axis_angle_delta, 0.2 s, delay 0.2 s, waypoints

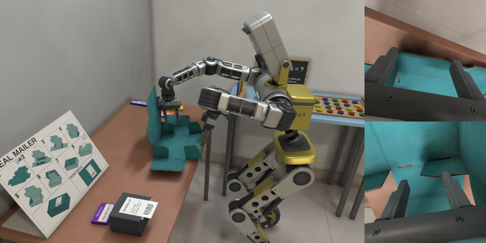R 526 -75 846, -13 0 -99, 99 -1 -13, 50. L 356 -26 796, 33 0 -94, 1 100 0, 80. Base. Camera 361 1294 1565, 7 -88 -47, -100 -8 0

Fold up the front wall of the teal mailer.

right position: -0.5 0.1 -1.6; rotation: -0.08 0.99 0.15 3.0; gripper: 5.0
left position: 4.4 0.0 3.5; rotation: -0.09 -0.60 0.79 1.3; gripper: 8.0
base: 0.0 0.0 0.0
